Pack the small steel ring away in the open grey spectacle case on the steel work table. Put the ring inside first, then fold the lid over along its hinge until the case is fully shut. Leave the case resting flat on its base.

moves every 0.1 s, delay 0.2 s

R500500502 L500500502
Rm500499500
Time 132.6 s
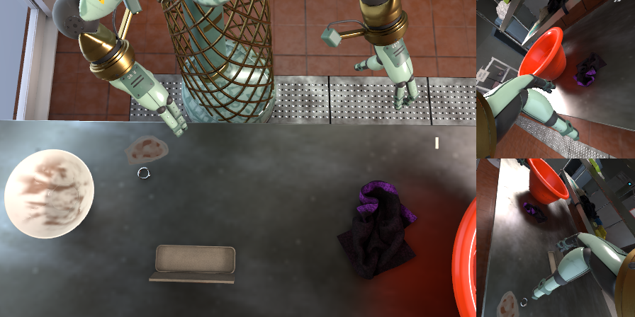C578 R471660308500600500571500429081t513490603i518589604m503590605e492599354 L565669323500600500429500571081t513510603i518411604m503411605e562617394

Ri498500500m500484499
Ri496500500m500463488
Ri496500500m501453468
Ri497500500m502464463
Rm501483472
hold
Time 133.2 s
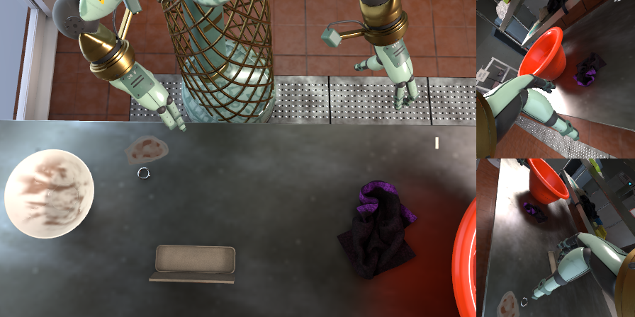C578 R471660308500600500570500429062t513490603i514589604m505539573e492599354 L565669323500600500429500571081t513510603i518411604m503411605e562617394

Rm500498494
Rm500500496
R500502502 L500502502
R500508502e501510498 L500509502e500511498
R500516501e501519498 L500517502e500520498
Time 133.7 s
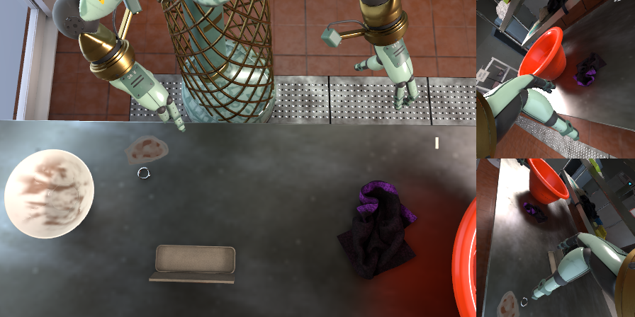C578 R471661309500600500570500429061t513489603i513589604m505537563e492599354 L565670323500600500429500571081t513510603i518411604m503411605e562617394

R500523501e500523498 L500523502e500524498
R500527501e500522496 L500527502e500525497
R500524502e500522497 L499525502e500524498
R500521502e501522498 L499521502e500523498
R500519502e501522499 L500519502e500523498
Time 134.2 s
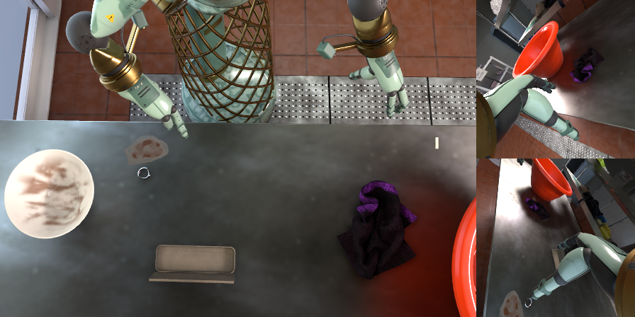C578 R471674308500600500570500429061t513489603i513589604m505537562e491610353 L565683323500600500429500571081t513510603i518411604m503411605e562628394

R500517502e501522499 L500517502e500522499
R500511502e502519501 L500512502e499519499
hold
hold
hold
